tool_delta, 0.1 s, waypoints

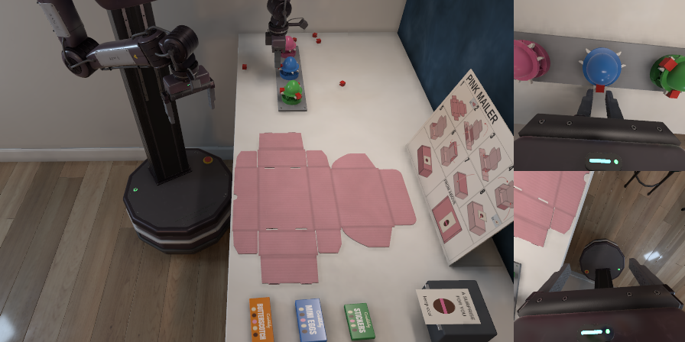R -185 713 845, 0 100 0, -86 0 -50, 110. L 70 832 1263, 0 100 0, 1 0 -100, 23. Base. Camera 1698, 0 75 66, 100 1 0

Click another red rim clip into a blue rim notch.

R500500500500500500500 L513504471500499500500 B500500500
